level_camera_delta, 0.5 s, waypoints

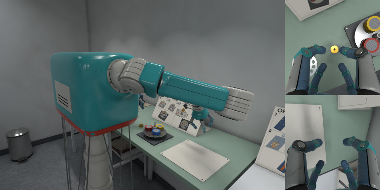R 326 395 844, 33 90 27, 94 -29 -18, 59, tips 0 -36 123, 37 0 123, 0 36 123, -36 0 123. L -22 394 1122, 40 91 13, 81 -27 -52, 42, tips 0 28 123, 28 0 123, 0 -28 123, -28 0 123. Base. Camera 532, 0 26 97, 100 0 0

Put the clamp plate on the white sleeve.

R500500500500500500501t500500500i500500500m500500500r500500500 L415590612485500544501t500500500i500500500m500500500r500500500 B500500500
